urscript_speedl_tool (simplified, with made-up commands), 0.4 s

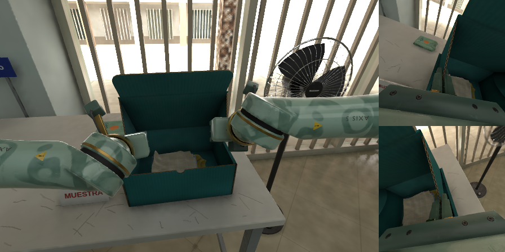R 95 259 398, -7 63 77, 100 5 5, 3. L -156 258 374, -16 42 89, 97 -8 22, 2. Base. Head -8 30. Camera 445, 0 50 87, 100 0 0

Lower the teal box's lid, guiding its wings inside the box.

right: speedl(in_tool([-0.019, 0.001, 0.009, 0.01, 0.13, 0.00]), a=5)
right: rq_move(255)
left: speedl(in_tool([-0.021, -0.001, 0.002, 0.00, 0.13, 0.00]), a=5)
left: rq_move(255)
set_base([0.000, 0.000, 0.000])
set_head([0.00, 0.00])
